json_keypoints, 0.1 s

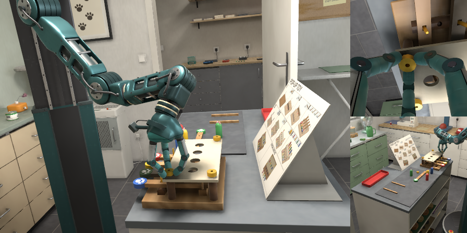R 470 259 114, 0 0 -100, -33 94 0, 20, tips 0 -20 152, 15 9 152, -15 9 153. Base. Camera 1151 66 466, -91 30 -28, 34 94 -10
{"arm": {"points": [470.3, 258.8, 233.7, 477.1, 240.3, 113.6, 463.8, 277.8, 113.7], "thumb": [0.0, -20.1, 152.2], "index": [14.8, 8.5, 151.8], "middle": [-15.2, 8.7, 152.6]}, "base": [0.0, 0.0, 0.000]}

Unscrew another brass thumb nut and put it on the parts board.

{"arm": {"points": [470.0, 258.0, 234.0, 474.4, 246.5, 114.0, 465.7, 269.8, 114.1], "thumb": [0.0, -11.1, 148.2], "index": [5.0, 2.6, 146.8], "middle": [-2.4, 1.9, 145.7]}}
